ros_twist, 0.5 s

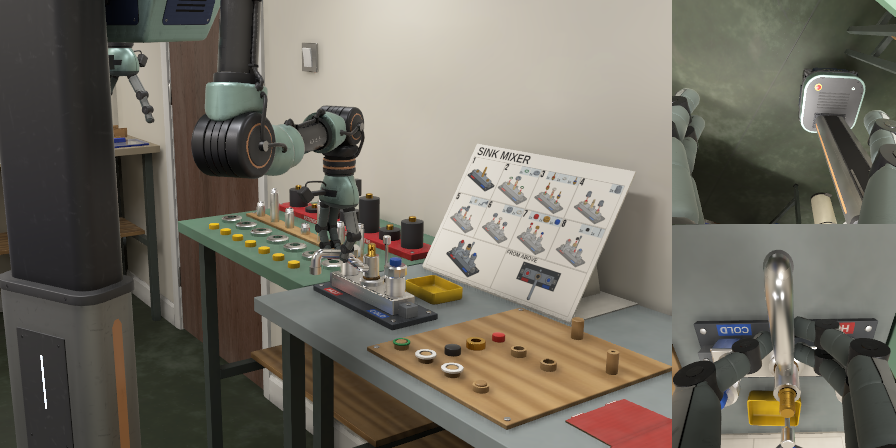R 317 -245 110, 0 0 -100, 43 90 0, 12, tips 0 -16 145, 12 13 146, -12 13 146. L 411 362 322, 0 0 -100, 0 -100 0, 126, tips 0 75 145, 12 -74 147, -12 -74 147. Base. Camera -973 -981 531, 84 48 -24, 50 -87 0

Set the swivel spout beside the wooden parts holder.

right_twist: {linear: {x: 0.000, y: -0.001, z: 0.013}, angular: {x: 0.01, y: 0.00, z: 0.00}}
right_gripper: {position: 0.000}
right_thumb: {thumb_x: 0.000, thumb_y: 0.000, thumb_z: 0.000}
right_index: {index_x: 0.000, index_y: -0.002, index_z: 0.000}
right_middle: {middle_x: 0.000, middle_y: 0.000, middle_z: 0.000}
left_twist: {linear: {x: 0.000, y: -0.001, z: 0.000}, angular: {x: 0.00, y: 0.00, z: 0.00}}
left_gripper: {position: 0.126}
left_thumb: {thumb_x: 0.000, thumb_y: 0.000, thumb_z: 0.000}
left_index: {index_x: 0.000, index_y: 0.000, index_z: 0.000}
left_middle: {middle_x: 0.000, middle_y: 0.000, middle_z: 0.000}
cmd_vel: {linear: {x: 0.000, y: 0.000}, angular: {z: 0.000}}
